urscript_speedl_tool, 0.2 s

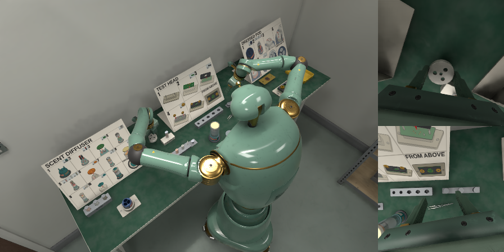R 191 1066 1090, -27 94 22, 65 1 76, 69. L -286 1195 838, -1 100 1, 59 -1 81, 59. Base. Camera 2090, -4 79 61, 100 6 0

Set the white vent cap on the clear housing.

speedl(in_tool([0.000, 0.000, 0.000, 0.00, 0.00, 0.00]), a=5) # right
rq_move(94) # right
speedl(in_tool([-0.061, 0.073, -0.186, 0.00, 0.01, -0.13]), a=5) # left
rq_move(146) # left
set_base([0.000, 0.000, 0.00])
